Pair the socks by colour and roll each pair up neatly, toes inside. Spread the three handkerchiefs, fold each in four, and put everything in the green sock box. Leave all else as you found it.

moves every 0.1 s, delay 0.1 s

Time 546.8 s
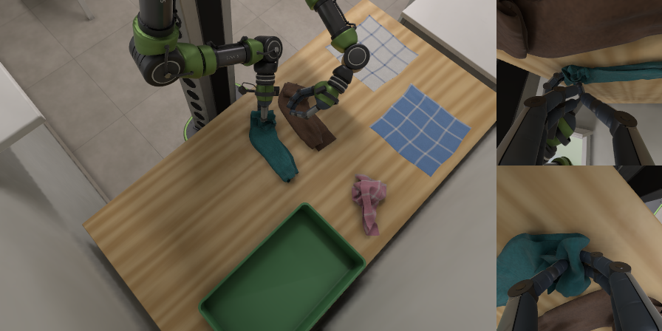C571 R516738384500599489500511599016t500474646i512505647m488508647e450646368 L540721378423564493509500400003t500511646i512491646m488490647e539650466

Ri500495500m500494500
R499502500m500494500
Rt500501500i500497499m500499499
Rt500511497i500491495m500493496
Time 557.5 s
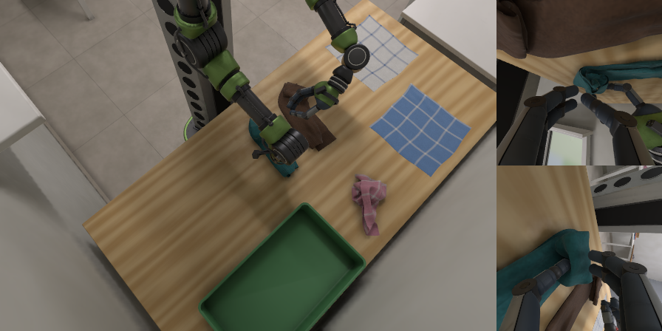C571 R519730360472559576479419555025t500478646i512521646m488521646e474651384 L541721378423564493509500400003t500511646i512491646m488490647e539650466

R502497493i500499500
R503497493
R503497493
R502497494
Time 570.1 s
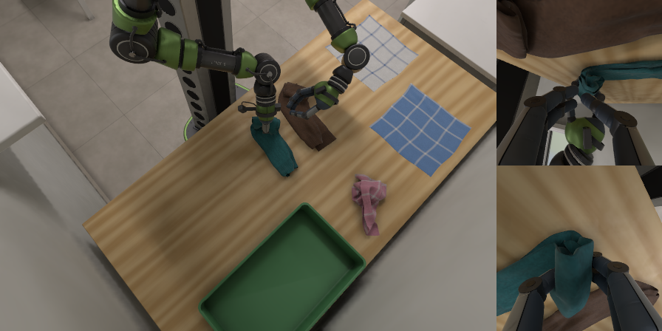C571 R516735373500599513489488599003t500486646i512506648m488507647e436643382 L540721378423564493509500400003t500511646i512491646m488490647e539650465

R483499498516497509500
R487499500516496509500
R494498501517495507500
R500496500518494505500
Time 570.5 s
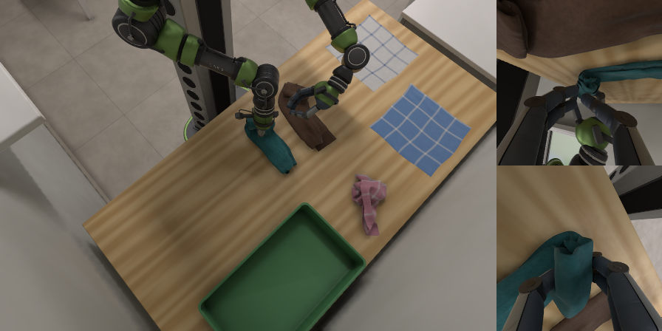C571 R511735372488593534487465593003t500486645i512506648m488507648e440643395 L540721378423564493509500400003t500511646i512491646m488490647e539650465

R505494497518493502500
R509492494518492500500t500527486
R512492490517490498500
R514491488516489498500
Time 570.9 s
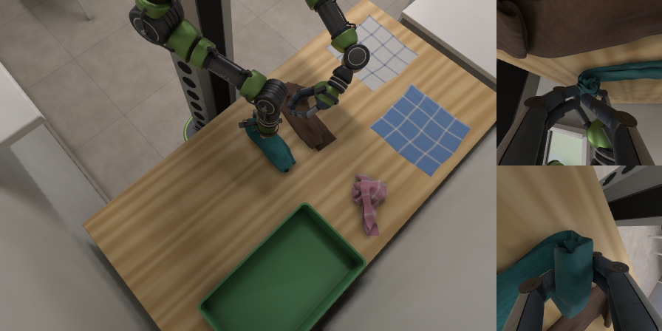C571 R514732371483584552480446582003t500487645i512506648m488507648e450646398 L541721378423564493509500400003t500511646i512491646m488490647e539650466

R511493488516489500500
R507496491516490503500
R502498494516491506500
R500499496516492508500
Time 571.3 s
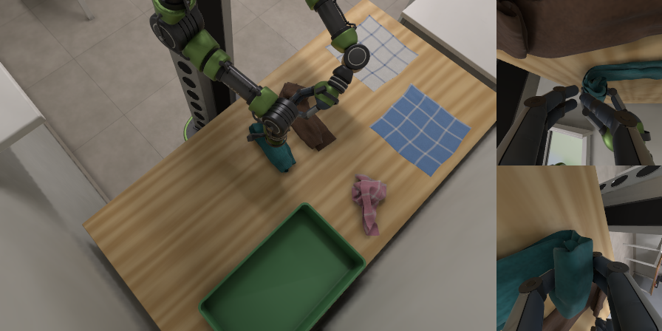C571 R517730368477574563473433569003t500487645i512506648m488507648e459649396 L541721378423564493509500400003t500511646i512491646m488490647e539650466

R499498497516493508500
R499498496517493508500
R501498494516492508500m500478488
R503499492516490508500
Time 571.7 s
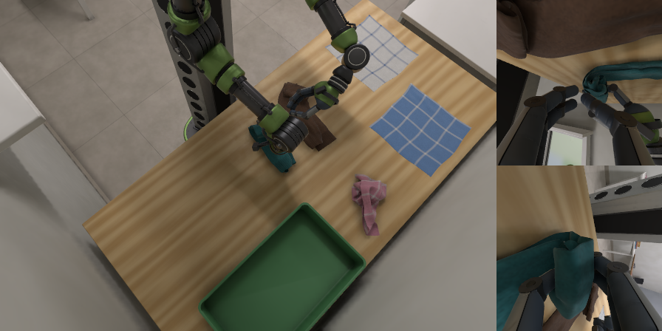C571 R516730367464558573474419552002t500487645i512507648m488507648e469651388 L540721378423564493509500400003t500511646i512491646m488490647e539650466

R504500492514490508500
R504501493513491508500
R502502495511494507500
R501501496508495506500
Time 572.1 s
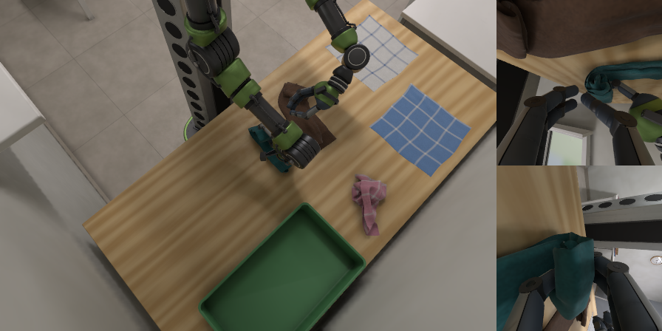C571 R517730364451541577478409534002t500488645i512507648m488507648e481651378 L541721378423564493509500400003t500511646i512491646m488490647e539650466

hold
hold
R499500501501500500500t500525487
hold
